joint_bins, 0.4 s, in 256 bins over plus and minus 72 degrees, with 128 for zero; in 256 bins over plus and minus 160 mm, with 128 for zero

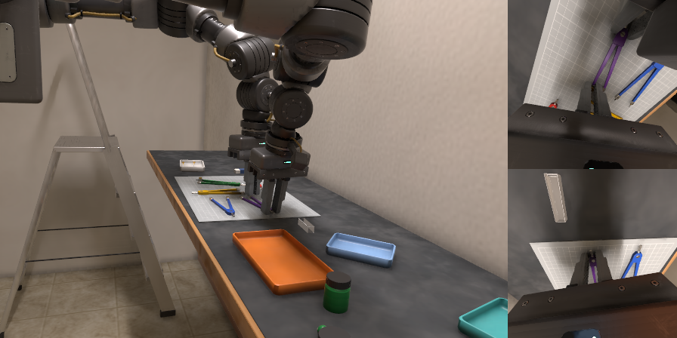R joints 83 25 -99 93 -69 -3 66, 532 -143 17, 0 18 -98, -100 0 0, 15. L joints 95 -13 -124 66 -59 18 -91, 545 -42 26, 0 0 -100, -100 -10 0, 7. Torso joints 729. Base. Camera 105 -786 257, 50 84 -21, 87 -50 6

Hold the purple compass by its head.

128 128 128 128 128 128 128 19 127 128 130 127 125 127 137 51 128 128 128 128
